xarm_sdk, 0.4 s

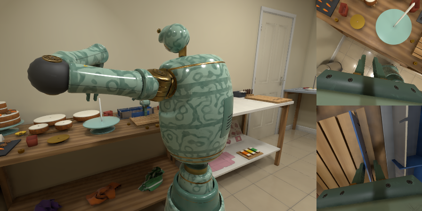R 517 -198 886, 0 0 -100, 87 -50 0, 25. L 411 305 1107, 40 0 -92, -24 -97 -10, 22. Base. Camera -253 689 1222, 57 -79 -22, -82 -58 -3
right.set_servo_cartesian([516.7, -198.0, 885.9, 180.0, -0.1, 60.2])
right.set_gripper_position(197)
left.set_servo_cartesian([411.4, 304.7, 1107.3, -173.6, -22.6, -16.1])
left.set_gripper_position(167)
base.move(0.0, 0.0, 0.0)

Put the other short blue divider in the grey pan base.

right.set_servo_cartesian([517.2, -197.9, 886.3, 180.0, -0.2, 60.2])
right.set_gripper_position(4)
left.set_servo_cartesian([411.4, 304.8, 1107.2, -173.6, -22.6, -16.2])
